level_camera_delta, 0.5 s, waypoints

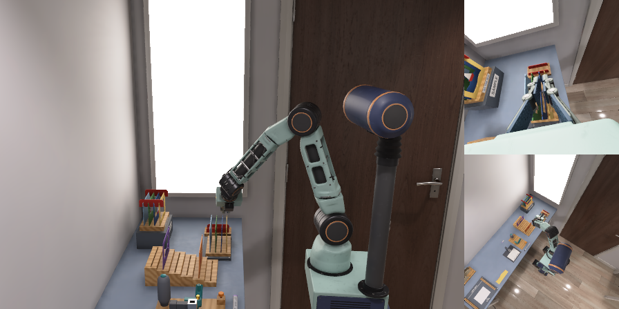R -19 668 1587, -7 65 76, 100 1 8, 8. Base. Camera 850, 0 27 96, 100 -1 0

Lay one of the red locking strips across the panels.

R490450560498458499516 B500500500
